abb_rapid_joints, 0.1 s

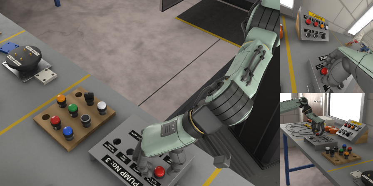R joints -36 13 87 -33 -84 65, 575 232 71, 0 1 -100, 87 -50 -1, 34, tips 20 29 149, 31 82 150, 8 82 150, -14 49 78. Torso joints 755. Camera 772 553 723, -29 -64 -72, -91 41 0
MoveAbsJ [-35.8,12.7,87.2,-32.8,-83.7,64.8], vmax, fine, tool0;
g_MoveTo 33.6;
Set_thumb [20.0,29.3,148.9];
Set_index [31.2,82.0,150.2];
Set_middle [8.5,82.1,150.1];
Set_ring [-13.6,48.9,78.3];
Set_torso [754.7];

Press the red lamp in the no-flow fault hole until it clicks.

MoveAbsJ [-35.0,13.6,88.7,-32.6,-85.6,62.6], vmax, fine, tool0;
g_MoveTo 33.8;
Set_thumb [20.0,29.5,148.9];
Set_index [31.2,82.1,150.2];
Set_middle [8.5,82.3,150.1];
Set_ring [-13.6,48.5,79.3];
